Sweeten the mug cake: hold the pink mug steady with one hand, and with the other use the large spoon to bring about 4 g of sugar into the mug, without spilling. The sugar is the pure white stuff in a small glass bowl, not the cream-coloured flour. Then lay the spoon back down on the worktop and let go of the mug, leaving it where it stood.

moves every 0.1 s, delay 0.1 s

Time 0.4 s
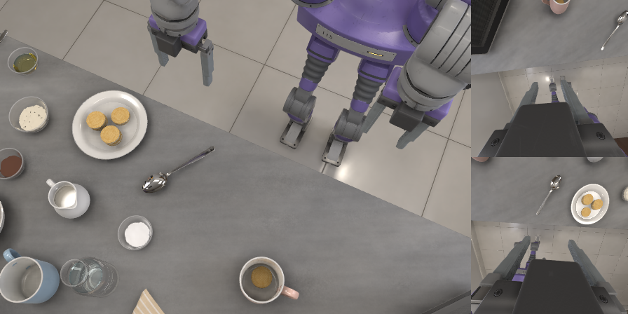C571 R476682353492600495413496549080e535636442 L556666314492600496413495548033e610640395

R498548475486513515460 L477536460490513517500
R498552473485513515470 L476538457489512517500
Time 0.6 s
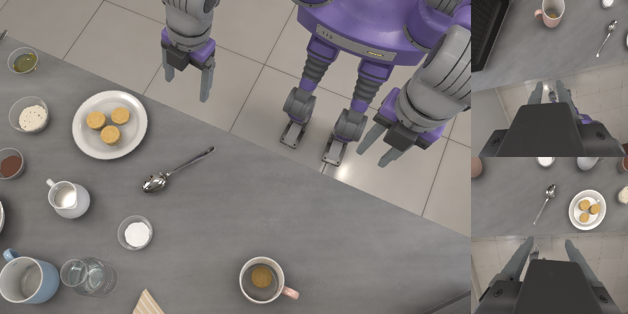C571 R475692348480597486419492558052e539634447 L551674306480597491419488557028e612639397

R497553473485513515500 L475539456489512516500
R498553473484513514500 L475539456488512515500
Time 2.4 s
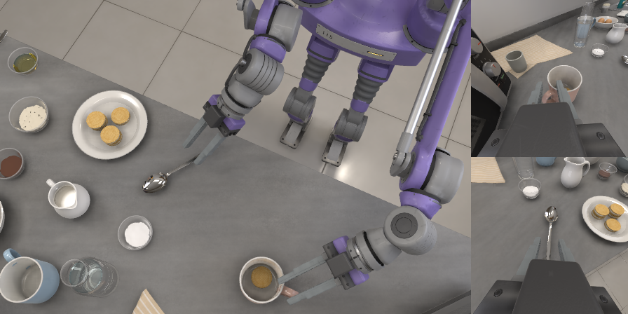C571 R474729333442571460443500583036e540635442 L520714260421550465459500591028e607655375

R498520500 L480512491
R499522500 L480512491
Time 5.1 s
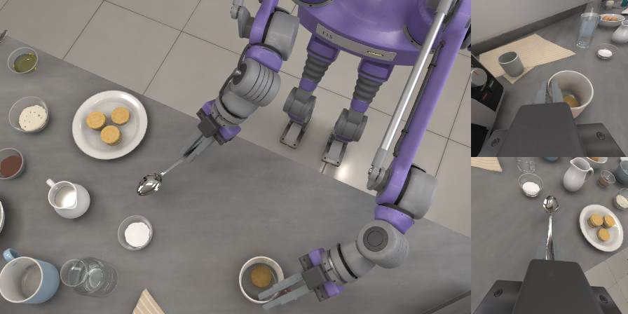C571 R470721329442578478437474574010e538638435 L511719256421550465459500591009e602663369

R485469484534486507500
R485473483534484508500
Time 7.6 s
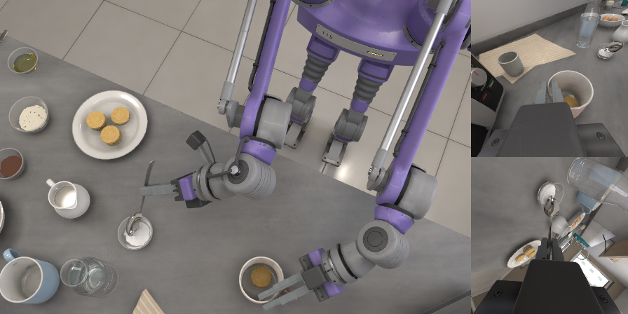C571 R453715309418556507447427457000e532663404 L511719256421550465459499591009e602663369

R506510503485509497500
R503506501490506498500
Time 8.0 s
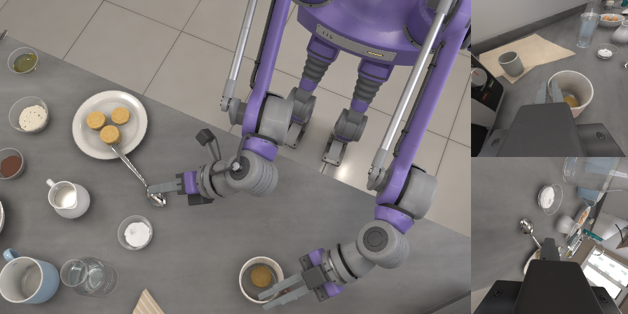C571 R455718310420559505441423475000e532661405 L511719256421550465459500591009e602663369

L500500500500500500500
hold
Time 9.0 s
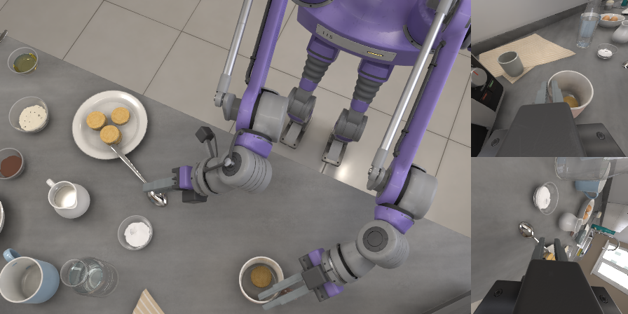C571 R454718311426567505433425502030e530660407 L511719256421550465459499591009e602663369

R492502509476523490500
R490503511476525490500
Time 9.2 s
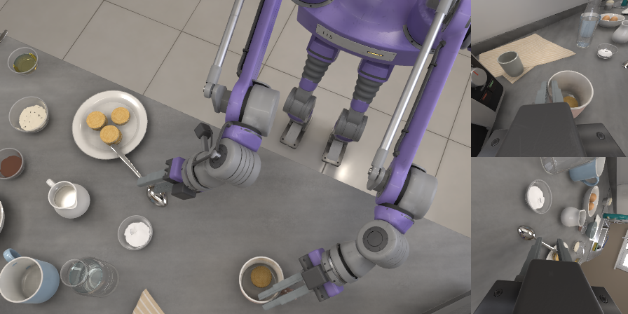C571 R452718313431573505431433526030e529659408 L511719256421550465459499591009e602663369

R490503511477526489500
R489503512479527489500
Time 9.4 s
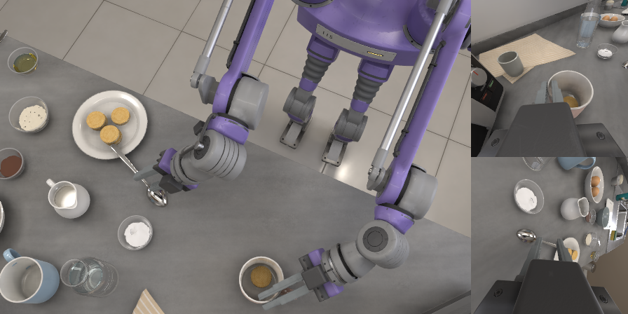C571 R450719316438579504433445550030e527659409 L511719256421550465459499591009e602663369

R489504512480527489500
R489506512481528490500
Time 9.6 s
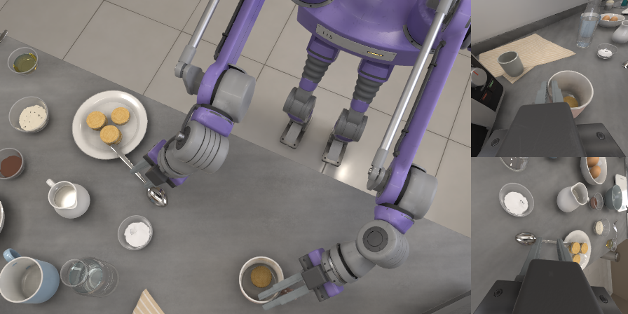C571 R448720318446584504442459570030e524659410 L511719256421551465459499591009e602663369

R488506512482529490500
R488506512483530489500
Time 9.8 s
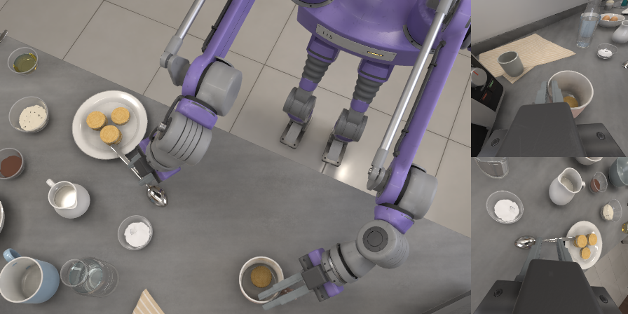C571 R445721321453588503456473586030e522659411 L511719256421550465459499591009e602663369

R489506512485531489500
R490507511487531489500
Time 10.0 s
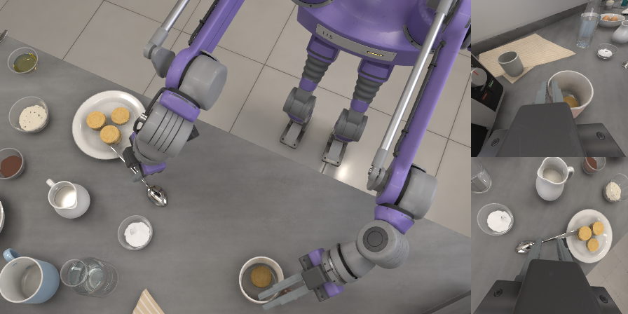C571 R443723323461592503475487596030e519660412 L511719256421550465459499591009e602663369

R491508510487531489500
R491508510489532489500
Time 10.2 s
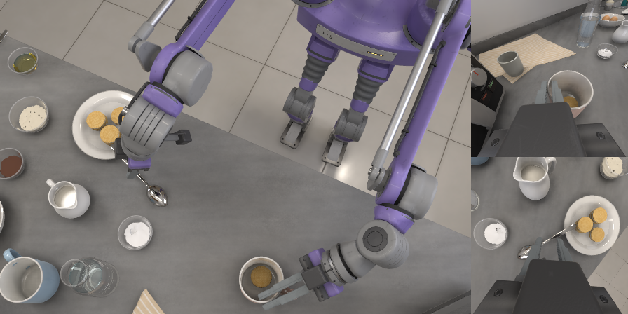C571 R441724325469595502497497600030e516662412 L511719256421551465459499591009e602663369

R493508509491533488500
R494509507492533488500
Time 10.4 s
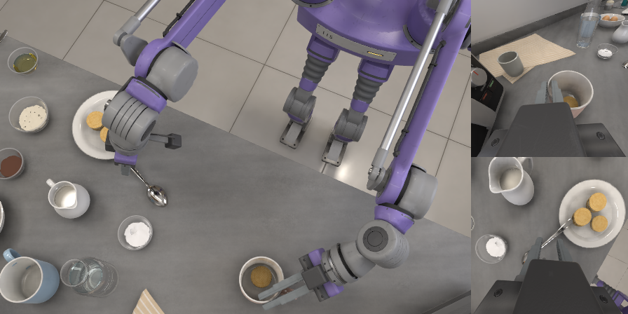C571 R439726327478598502522503598030e512665411 L511719256421550465459499591009e602663369

R496510506493533489500
R497510505495531489500
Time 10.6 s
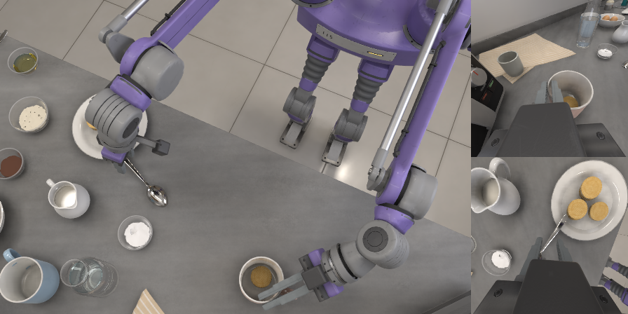C571 R438728329487599501545505589030e509668411 L511719256421551465459499591009e602663369

R499509503497528490500
R500507502498521493500
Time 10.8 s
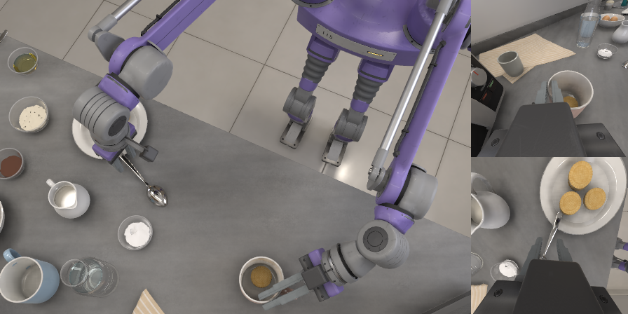C571 R438730329495600500563503577030e506672410 L511719256421551465459499591009e602663369

R501504500499514495500
R501502500499508497500
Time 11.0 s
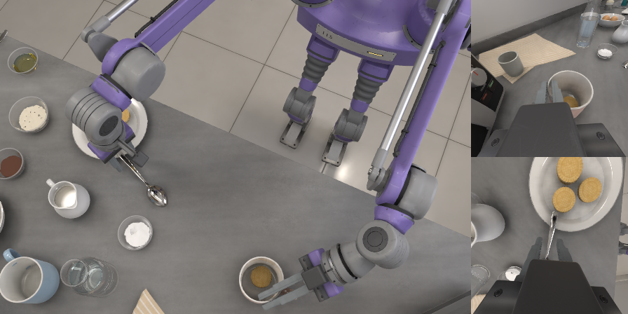C571 R438731329498600500572501570030e504674410 L511719256421550465459499591009e602663369

R500502500500504499500
hold
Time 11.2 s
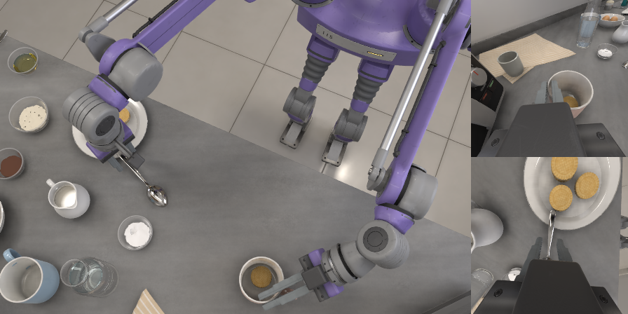C571 R438731330499600500574501567030e504675410 L511719256421551465459499591009e602663369

R500500500
hold
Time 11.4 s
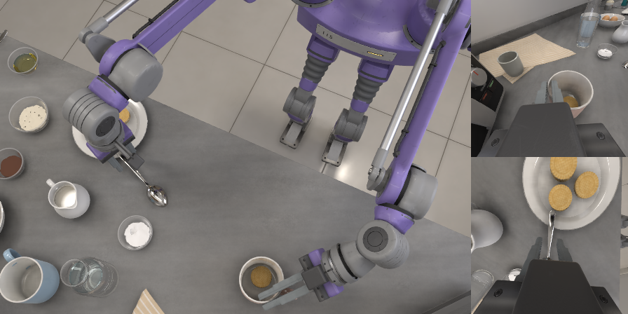C571 R438731330499600500574500567030e504675409 L511719256421551465459499591009e602663369

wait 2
R500506500
R501512500
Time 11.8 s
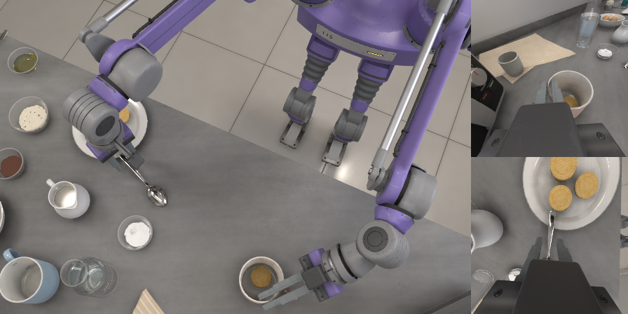C571 R438731330499600500574500567030e504675410 L511719256421551465459499591009e602663369

R500515500
R500515500
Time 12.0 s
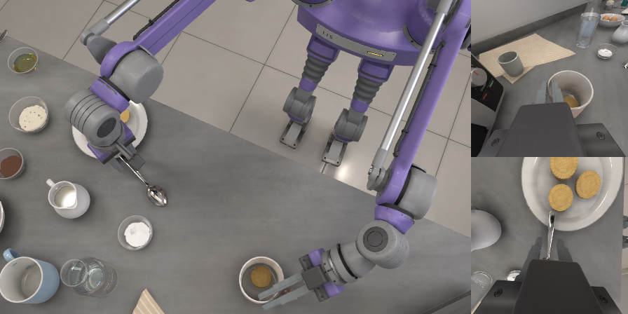C571 R438735330499600500574501567030e504674410 L511719256421551465459499591009e602663369

R500513500
R500509500
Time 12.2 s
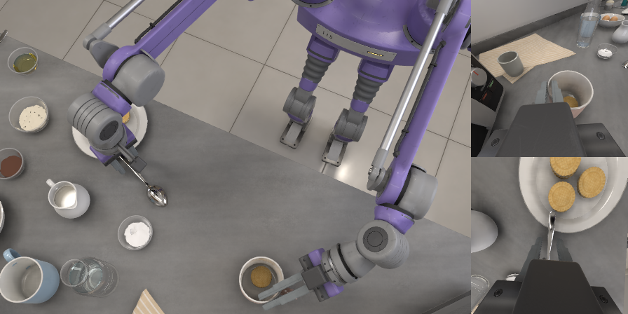C571 R438738330499600500574501567030e504674410 L511719256421551465459499591009e602663369

R500504500
hold
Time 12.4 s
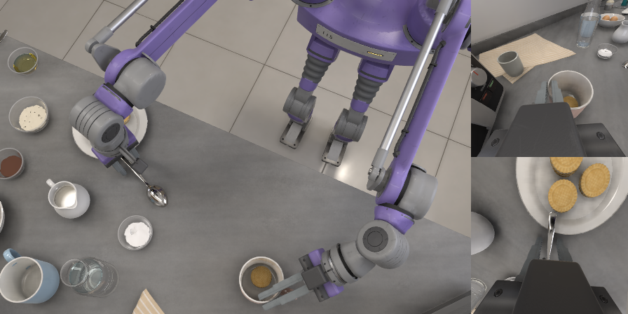C571 R438739330499600500574501567030e504674410 L511719256421551465459499591009e602663369

R500500500500500499470
hold
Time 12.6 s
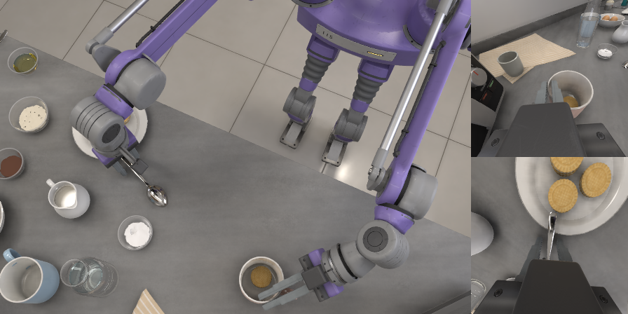C571 R438739330499600500574500567030e504674410 L511719256421551465459499591009e602663369

hold
hold
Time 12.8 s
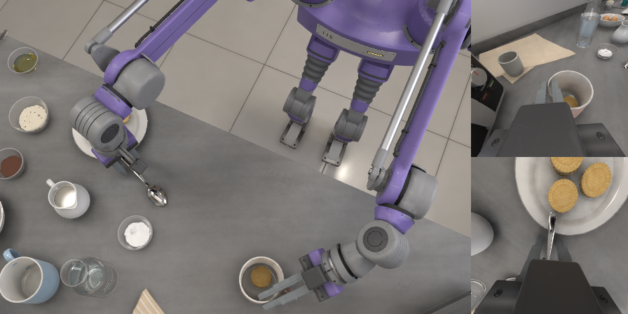C571 R438739330500600500574500567015e504674410 L511719256421551465459499591009e602663369

hold
hold
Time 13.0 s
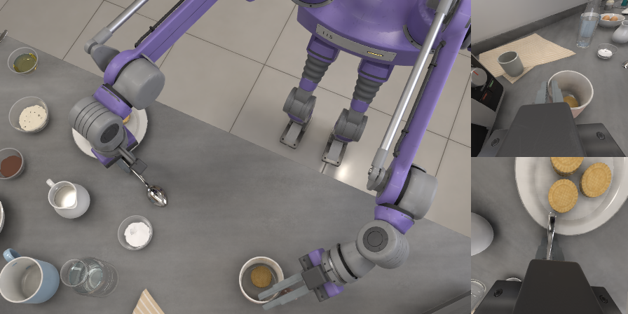C571 R438739330500600500574500567009e504674410 L511719256421551465459499591009e602663369

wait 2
R504493498
R509484495500499500500
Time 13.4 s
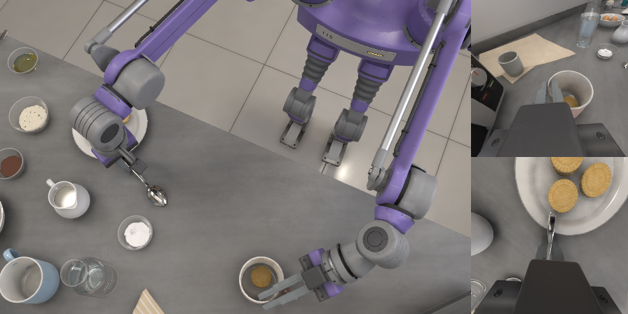C571 R438739330500600500574500567009e504674410 L511719256421551465459499591009e602663369

R519475491498490500500
R526470488497479499500
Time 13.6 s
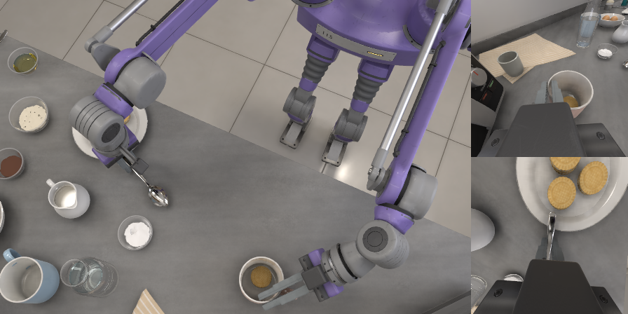C571 R440735328500600500573500569009e506672410 L511719256421551465459499591009e602663369

R529471487496471498500
R527476488495466498500
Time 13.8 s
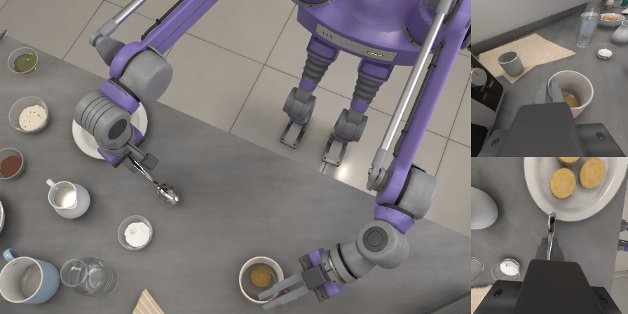C571 R447728326501600497559501581009e509669410 L511719256421550465459499591009e602663369

R525481489494465498500
R524483491494465498500 L500500500500500500519
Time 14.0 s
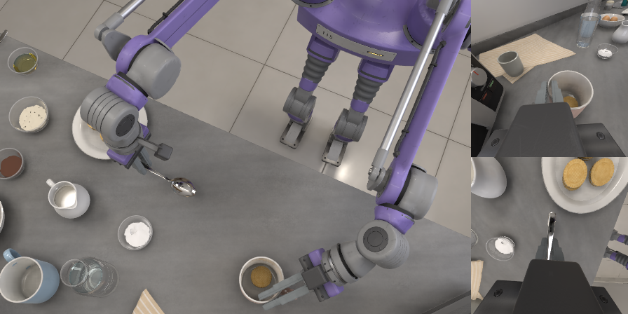C571 R452724323504600494536504593009e511666411 L511719256421551465459499591009e602663369

R523484491494465499500
R522486491493464500500 L501499500
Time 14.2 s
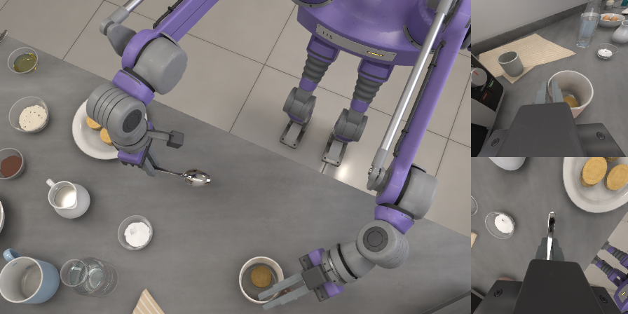C571 R457720321507599491511508599009e513664412 L511719256421551465459499591011e602663369

R522487492493464500500 L505493502
R521487492492465501500 L511485505500500501500
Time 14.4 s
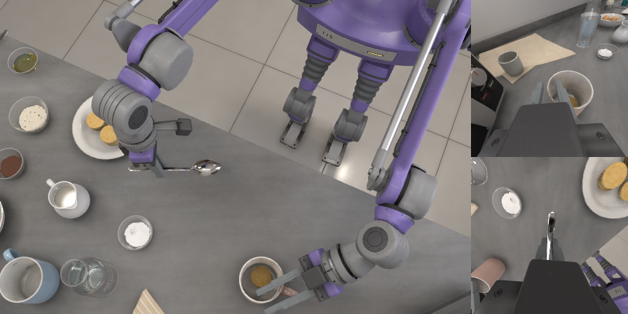C571 R462717319509599488485513598009e514662413 L511719256421551465459499591028e603662370

R521487492492465501500 L518475511504500504500
R522488492491465502500 L520469519510500507500
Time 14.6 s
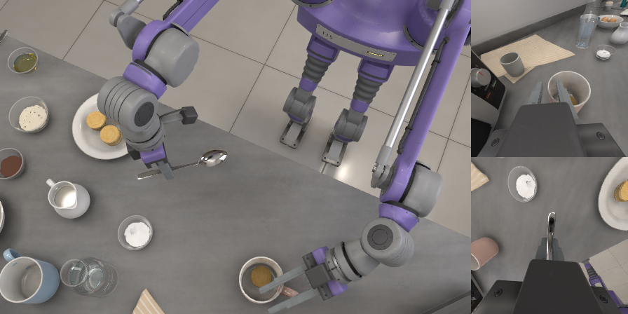C571 R466714318512598485460518590009e516660413 L514715257421550465459498591028e605658372

R523489492491465503500 L507474534519500513500
R523489492490466503500 L491483550525500517500
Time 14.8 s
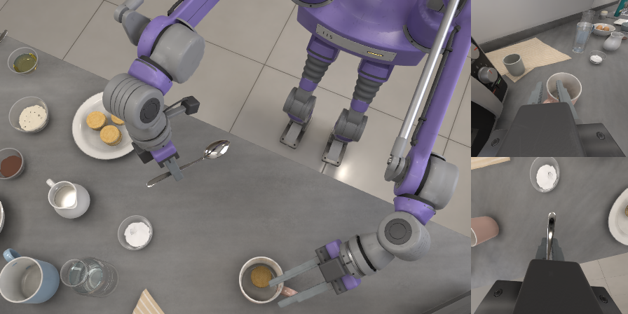C571 R471712316514597482438523575009e518657415 L518708262418548469459487590028e608654376

R522490492490466503500 L480492559527500516500
R523490492490466504500 L475496562525501514500
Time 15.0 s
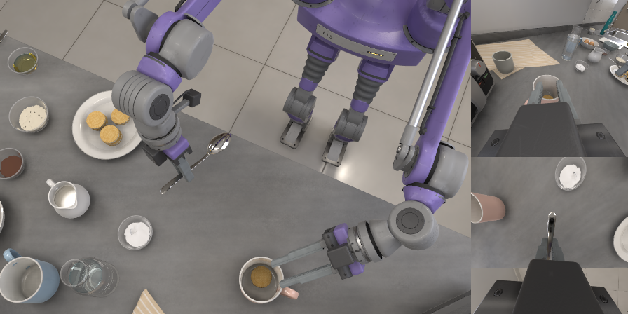C571 R476710314517596479421526556009e520656416 L515705274412541478462465585028e608649381

R525491491490468504500 L473498562523502512500
R524492491491471504500 L473499561523503511496
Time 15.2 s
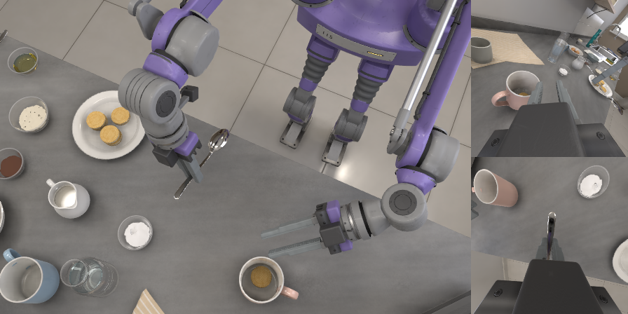C571 R481708313520595477409527533009e522654417 L509705287408536485467447578028e608646385

R520494492493479503500 L474500559524504510500
R515496494495487502500 L475500556523504509500
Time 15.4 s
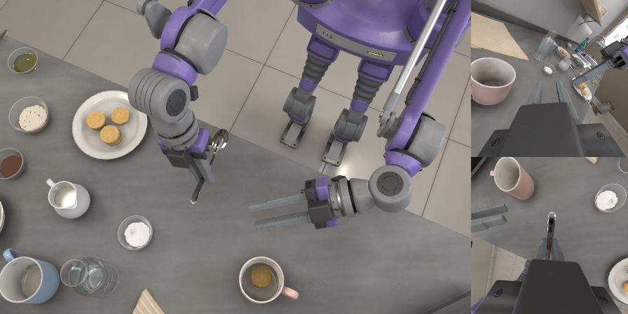C571 R486706311522594475404525512009e523653417 L503705300405530493473432568024e608645388

R510498496497493501500 L482499542519504507500
R506499498 L489499528514504505500
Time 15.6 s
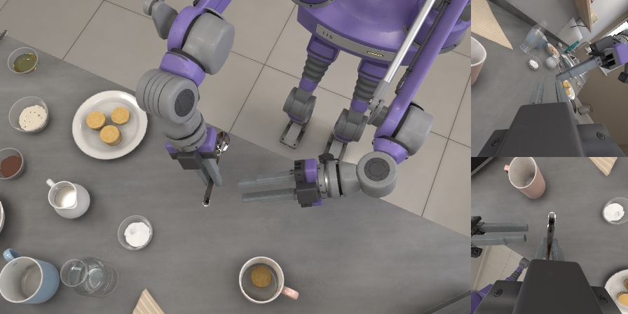C571 R489705310523594473403524504009e524652418 L498705311403525499479420556024e607644390

R503500499 L495499513508502502500
hold
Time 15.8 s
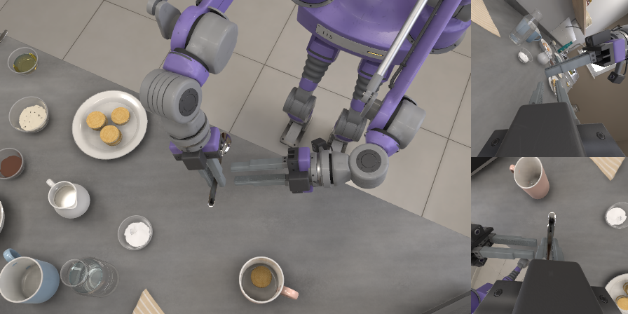C571 R490705309523594473403524503009e524652418 L496704316402521504483415549024e606644390

hold
hold
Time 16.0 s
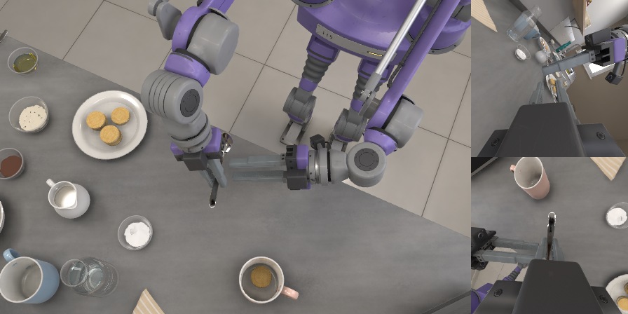C571 R490705309523594473403524503009e524652418 L496704316402522504483414548024e606644390

L494502501
L487503502
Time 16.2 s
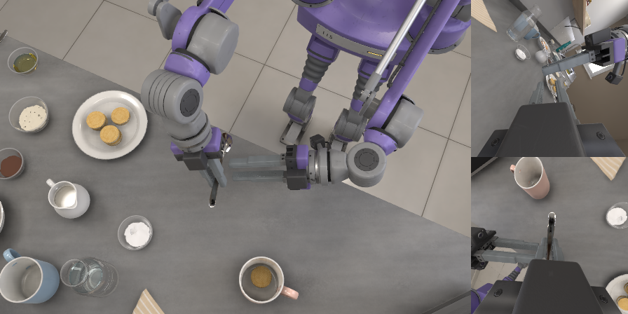C571 R490705309523594473403524503009e524652418 L495704316402522504483414549024e606644390

R500500500 L482503502
L483503502
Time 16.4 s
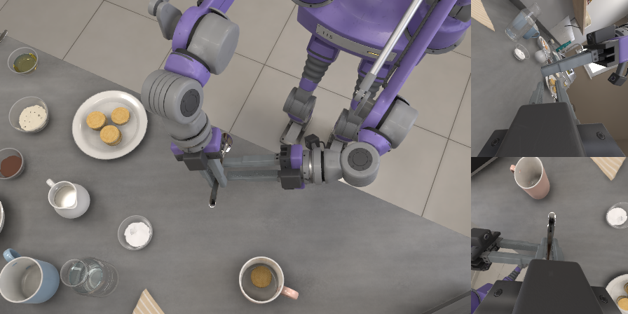C571 R490705309523594473403524503009e524652418 L492705316402522504483414549024e604645389

L486503502
L491502501
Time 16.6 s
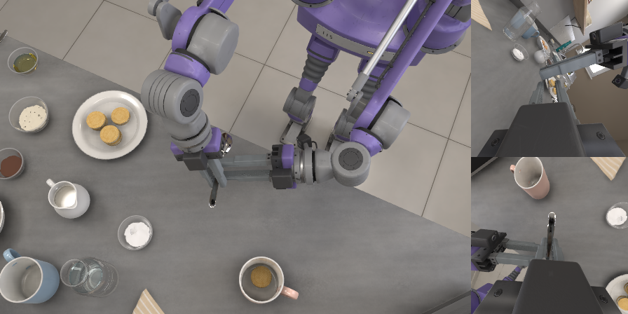C571 R490705309523594473403524503009e524652418 L488706317402522504483414549024e603646389

L496501500
hold
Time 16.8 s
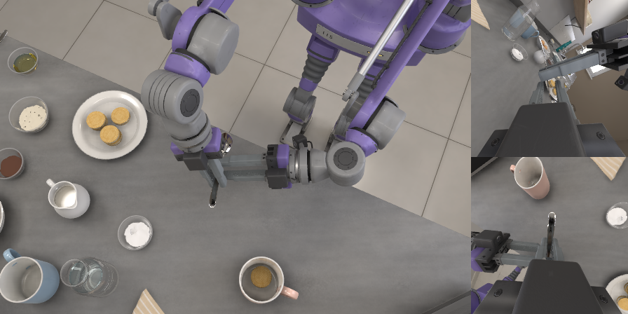C571 R490705309523594473403524503009e524652418 L487706317402522504483414549024e602646388

L500500500
L500500500500500500476
hold
